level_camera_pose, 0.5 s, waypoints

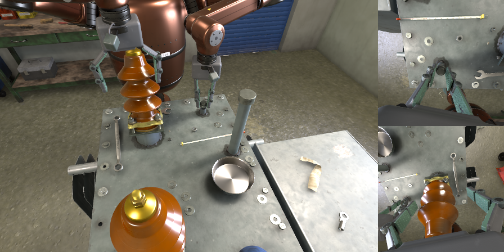R -161 367 500, 0 100 0, -95 0 -30, 138. L 59 536 625, 0 100 0, -100 0 4, 28. Camera 594, 0 73 68, 100 -1 0
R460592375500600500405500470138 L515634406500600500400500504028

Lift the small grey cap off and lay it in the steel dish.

L516621384516599502422511561000
